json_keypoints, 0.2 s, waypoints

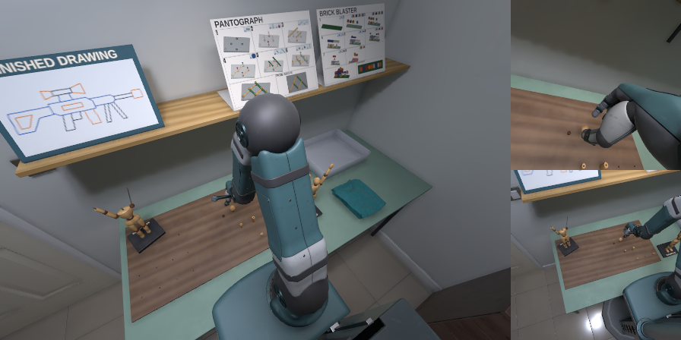R 493 27 250, 12 29 -95, 92 -40 0, 17, tips 15 25 124, 15 69 125, 7 44 74. Base. Head -28 47. Camera 11 136 947, 61 -32 -73, -46 -89 0
{"arm": {"points": [478.3, -8.5, 363.5, 476.4, 34.2, 249.9, 509.9, 19.6, 249.7], "thumb": [15.1, 24.8, 124.3], "index": [15.2, 69.0, 125.1], "middle": [6.6, 43.7, 74.2]}, "base": [0.0, 0.0, 0.000], "head": [-0.481, 0.818]}

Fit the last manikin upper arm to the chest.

{"arm": {"points": [463.7, -42.0, 318.7, 467.3, 3.3, 206.1, 499.7, -14.8, 205.9], "thumb": [15.1, 24.6, 124.3], "index": [15.1, 69.7, 125.0], "middle": [6.6, 43.0, 73.5]}, "base": [0.2, 0.0, 0.001]}
